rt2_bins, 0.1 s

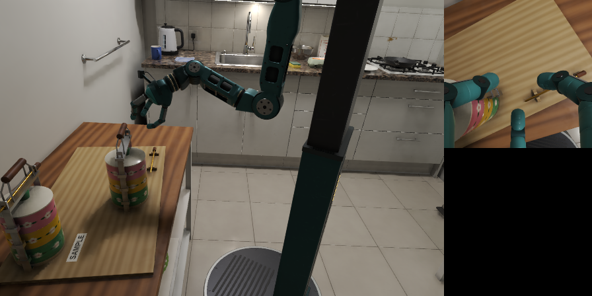R 485 150 238, 53 22 -82, -28 -87 -41, 52, tips 0 -34 152, 30 17 152, -30 17 153. Base. Camera -197 875 652, 40 -79 -48, -88 -47 5

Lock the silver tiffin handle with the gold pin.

0 134 116 115 131 128 117 165 128 128 128 128 128 128 128 128 128 128 128 128
